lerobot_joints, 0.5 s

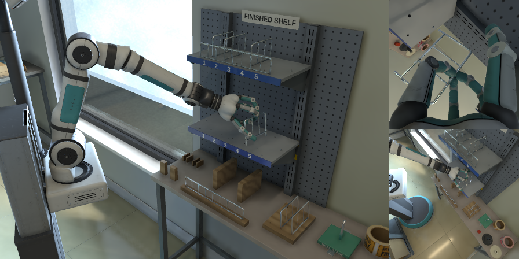R joints 8 10 113 58 -21 -35, 727 -174 427, 84 -43 -33, 18 -37 91, 3, tips 0 -8 132, 89 -29 145, 6 8 133, -7 8 133, -89 -29 145. Torso joints 688. Base. Camera 54 -1169 988, 35 82 -46, 92 -39 0
{"j1.pos": 8.2, "j2.pos": 9.7, "j3.pos": 112.6, "j4.pos": 57.8, "j5.pos": -21.4, "j6.pos": -35.2, "grip.pos": 2, "thumb_x.pos": 0.0, "thumb_y.pos": -7.7, "thumb_z.pos": 131.9, "index_x.pos": 89.4, "index_y.pos": -28.9, "index_z.pos": 145.2, "middle_x.pos": 6.3, "middle_y.pos": 8.2, "middle_z.pos": 133.2, "ring_x.pos": -6.8, "ring_y.pos": 7.7, "ring_z.pos": 133.2, "little_x.pos": -88.6, "little_y.pos": -29.3, "little_z.pos": 145.4, "t1.pos": 687.8, "forward.pos": 0.0, "left.pos": 0.0, "turn_left.pos": 0.0}

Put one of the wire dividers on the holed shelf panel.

{"j1.pos": -1.1, "j2.pos": 19.0, "j3.pos": 101.2, "j4.pos": 85.3, "j5.pos": -25.6, "j6.pos": -52.5, "grip.pos": 0, "thumb_x.pos": 0.0, "thumb_y.pos": -3.8, "thumb_z.pos": 128.8, "index_x.pos": 89.7, "index_y.pos": -29.0, "index_z.pos": 144.8, "middle_x.pos": 1.2, "middle_y.pos": 3.2, "middle_z.pos": 128.2, "ring_x.pos": -1.4, "ring_y.pos": 5.0, "ring_z.pos": 129.5, "little_x.pos": -88.5, "little_y.pos": -29.4, "little_z.pos": 145.5, "t1.pos": 687.8, "forward.pos": 0.0, "left.pos": 0.0, "turn_left.pos": 0.0}
